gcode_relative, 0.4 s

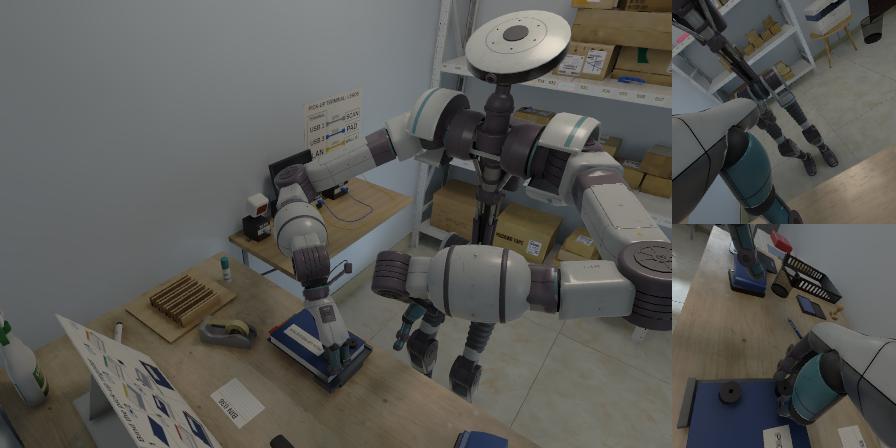R 647 -47 80, 0 -1 -100, 48 88 -1, 18, tips 16 38 153, 34 75 154, 10 79 155. L 477 85 159, -1 0 -100, 100 3 -1, 119, tips 21 38 137, 30 -152 137, 6 -153 139. Base. Camera 1176 430 916, -63 -57 -52, -67 74 1

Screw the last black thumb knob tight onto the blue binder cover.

T1 G91 G1 X0.8 Y-0.7 Z0.0 A0.3 B0.1 C34.2 S18.2
T1 M100 (thumb) 6.1 3.9 1.0
T1 M100 (index) -0.4 4.0 0.3
T1 M100 (middle) -1.1 0.1 -0.2
